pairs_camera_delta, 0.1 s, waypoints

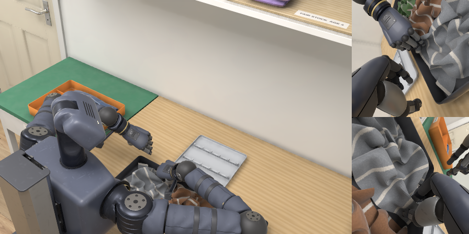R -29 257 1527, 15 51 85, -84 -38 38, 0, tips 14 37 125, 17 51 125, 6 45 63, -10 41 57, -22 41 51. L -126 133 1558, 23 43 87, -83 -38 41, 19, tips 15 -23 125, 15 -71 125, 6 -43 74, -10 -40 66, -22 -39 59. Camera 1183, 5 -78 -62

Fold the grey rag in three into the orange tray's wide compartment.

R: position x=+6 y=-15 z=-12 rotation rx=+0.4 ry=+0.0 rz=+0.0 thumb thumb_x=+3 thumb_y=+18 thumb_z=-6 index index_x=+3 index_y=-17 index_z=-7 middle middle_x=+0 middle_y=+0 middle_z=+0 ring ring_x=+0 ring_y=+2 ring_z=-1 little little_x=+0 little_y=+0 little_z=-1 | L: position x=+0 y=-1 z=+1 rotation rx=-0.2 ry=-0.3 rz=+0.2 grip=-1 thumb thumb_x=+0 thumb_y=+0 thumb_z=+0 index index_x=+0 index_y=+0 index_z=+0 middle middle_x=+0 middle_y=+0 middle_z=+0 ring ring_x=+0 ring_y=+0 ring_z=+0 little little_x=+0 little_y=+0 little_z=+1
